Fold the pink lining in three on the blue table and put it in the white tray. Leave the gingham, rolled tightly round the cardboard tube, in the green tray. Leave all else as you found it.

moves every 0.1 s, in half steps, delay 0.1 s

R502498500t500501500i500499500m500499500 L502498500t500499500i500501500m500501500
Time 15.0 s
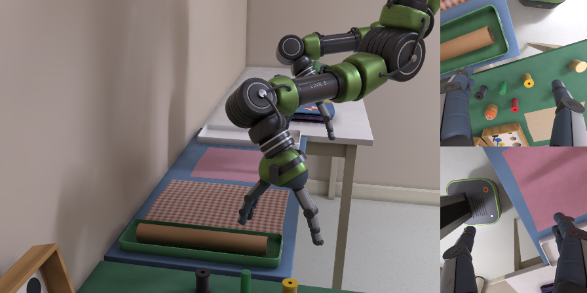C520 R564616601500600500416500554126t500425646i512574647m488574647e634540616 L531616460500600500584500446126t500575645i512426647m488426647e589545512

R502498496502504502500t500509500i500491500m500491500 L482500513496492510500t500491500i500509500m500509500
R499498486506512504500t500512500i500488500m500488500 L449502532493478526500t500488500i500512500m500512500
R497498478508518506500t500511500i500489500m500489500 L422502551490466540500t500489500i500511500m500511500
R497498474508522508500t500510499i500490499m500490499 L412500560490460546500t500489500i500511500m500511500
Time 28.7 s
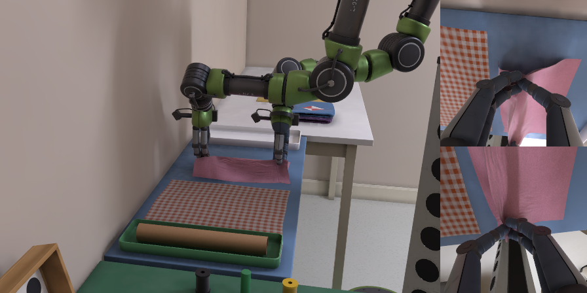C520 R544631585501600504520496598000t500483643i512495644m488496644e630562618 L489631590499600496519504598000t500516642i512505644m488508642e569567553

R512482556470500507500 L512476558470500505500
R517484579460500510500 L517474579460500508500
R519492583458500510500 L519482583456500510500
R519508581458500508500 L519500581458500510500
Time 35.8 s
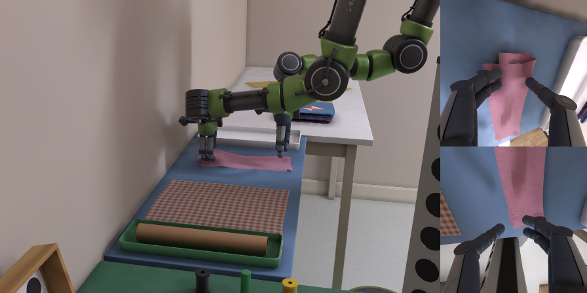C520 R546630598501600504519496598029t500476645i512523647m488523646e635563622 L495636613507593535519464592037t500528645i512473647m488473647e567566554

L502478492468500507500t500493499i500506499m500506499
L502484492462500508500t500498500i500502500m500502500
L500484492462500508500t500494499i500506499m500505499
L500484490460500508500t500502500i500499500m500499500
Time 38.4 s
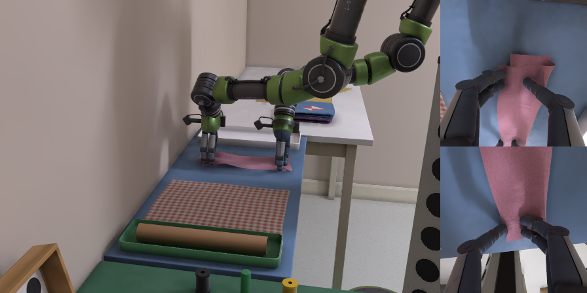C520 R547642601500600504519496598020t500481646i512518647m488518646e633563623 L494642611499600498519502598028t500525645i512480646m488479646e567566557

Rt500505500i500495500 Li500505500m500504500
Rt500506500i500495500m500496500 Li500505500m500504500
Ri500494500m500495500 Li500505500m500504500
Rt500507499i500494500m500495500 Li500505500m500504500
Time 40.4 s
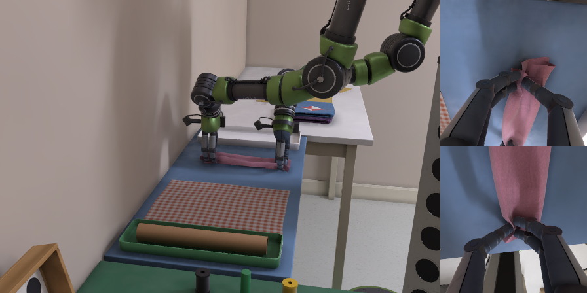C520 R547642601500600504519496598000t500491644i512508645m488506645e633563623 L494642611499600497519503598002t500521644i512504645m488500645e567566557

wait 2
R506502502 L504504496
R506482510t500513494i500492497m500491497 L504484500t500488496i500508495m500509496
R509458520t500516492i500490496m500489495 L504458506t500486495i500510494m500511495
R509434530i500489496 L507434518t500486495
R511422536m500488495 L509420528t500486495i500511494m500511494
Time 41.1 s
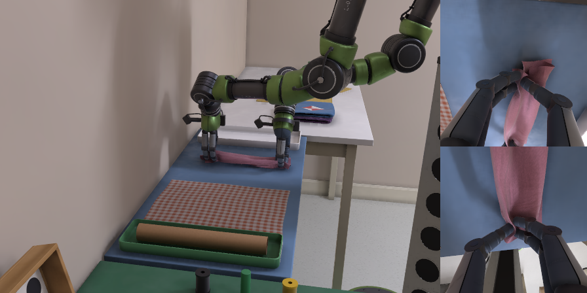C520 R547640603501600504519496598000t500492644i512507645m488506645e634563623 L494640611499600497519503598000t500519643i512504645m488501645e567566557

R512418542 L512418538
R512424542t500515492 L512422540
R507446530 L507446530
Rm500488494 L505472516
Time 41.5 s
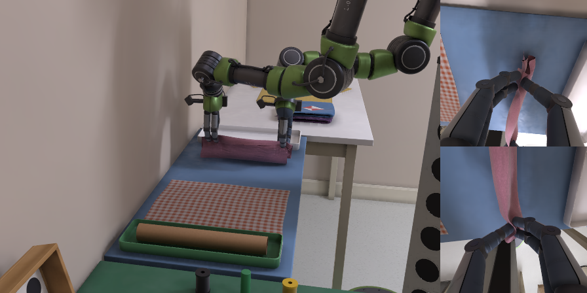C520 R549626609500600504519496598000t500492644i512506645m488506645e638564625 L496626616499600496519504598000t500519643i512504645m488501645e568566558

hold
hold
hold
Ri500490495
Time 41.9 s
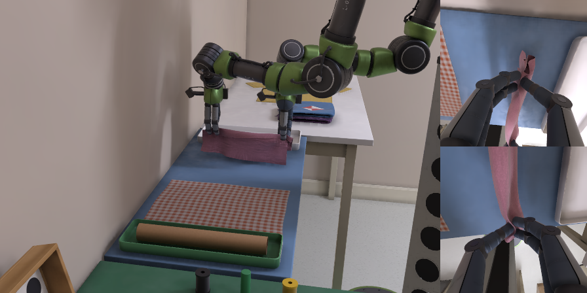C520 R549623611500600504519496598000t500492644i512506645m488506645e639564625 L496623619499600496519504598000t500519643i512504645m488501645e567566559

hold
hold
L502500500
hold
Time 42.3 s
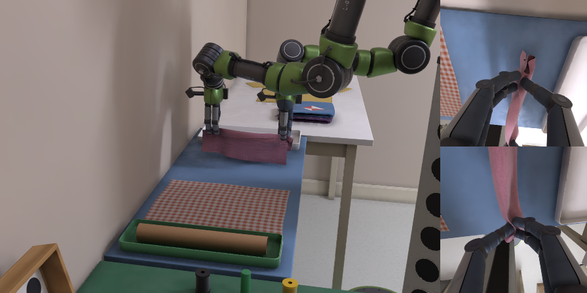C520 R549623611501600504519496598000t500492644i512506645m488506645e638564625 L496623619499600496519504598000t500519643i512504645m488501645e567566559

hold
hold
hold
hold
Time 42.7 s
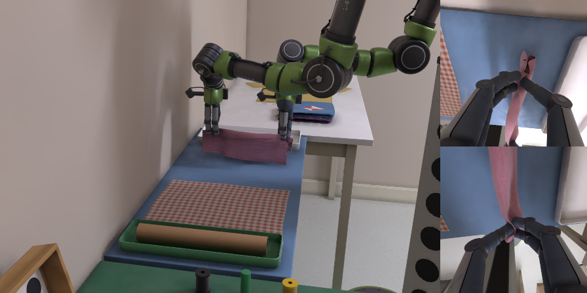C520 R549623611501600504519496598000t500492644i512506645m488506645e638564625 L496623619499600496519504598000t500519643i512504645m488501645e567566559

hold
R510486538 L509486536
R515474573 L515474573
R520476605 L520474605
R521486615 L521484615
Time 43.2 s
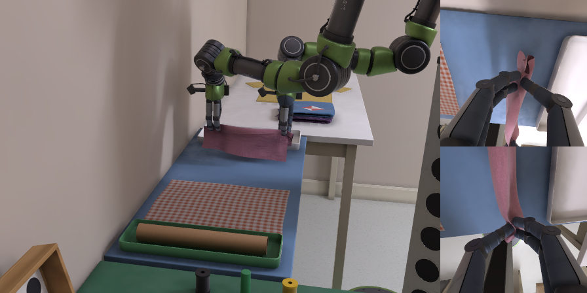C520 R550620618500600504519496598000t500492644i512506645m488506645e639565626 L497621626499600496519504598000t500519643i512504645m488501645e566566560

R521494617 L521494617
R519498617 L519496615
R519498615 L521498615
R521500615502498500500 L521498613
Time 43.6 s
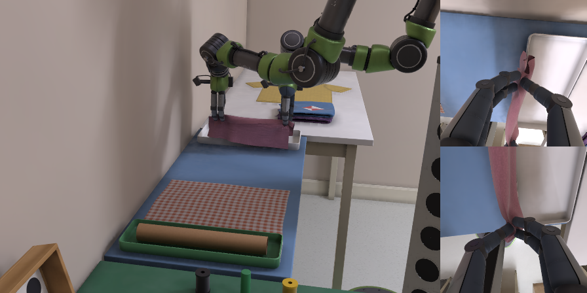C520 R553620639500600503519497598000t500492644i512506645m488506645e640565631 L500620646499600496519504598000t500519643i512504645m488501645e561563570

R521498615 L521498615502498500500
R521500615 L519498613
R516506605 L518506603
R516518589 L515516587
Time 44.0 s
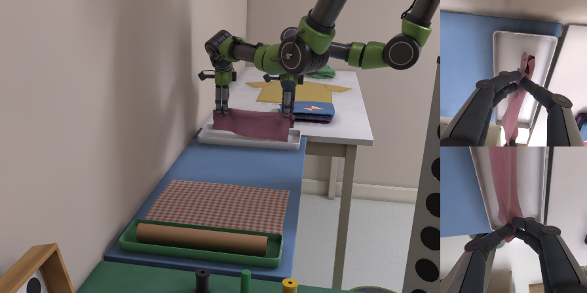C520 R556620659500600504519496598000t500492644i512506645m488506645e638564636 L504620666499600496518504598000t500519643i512504645m488501645e556557582

R510536558 L510536556502500500500
R505554524504500498500 L505552522504500500500
R499560486512500498500 L499560486512500498500
R494558460522498495500 L494558460522500497500
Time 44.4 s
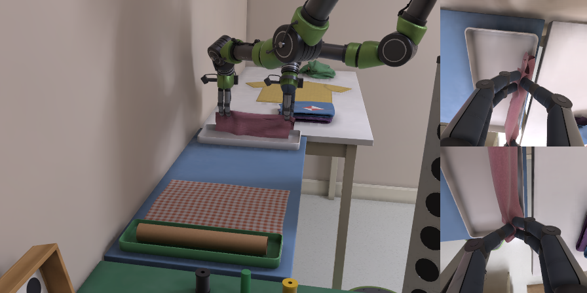C520 R558627669501600505519495598000t500492644i512506645m488506645e636562641 L505627676500600497518503598000t500519643i512504645m488501645e552552591

R492552442530498495500 L492556442532500495500
R489548436536500495500 L491552436536500495500
R492542438538500494500 L492546440538500494500
R492534448536500497500 L492538448536500495500
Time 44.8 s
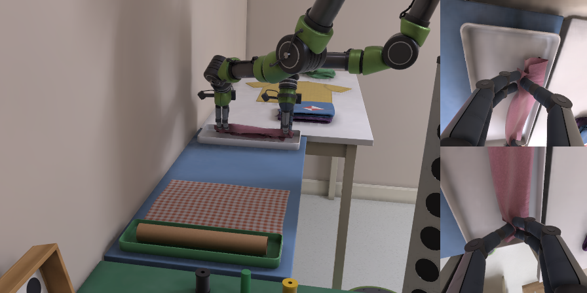C520 R556636660505597522518477596000t500492644i512506645m488506645e637563636 L504637667503599514518485597000t500519643i512504645m488501645e554557582

R497520466526500497500 L495524466526500495500
R499510484
L500502496504500500500
L502500500
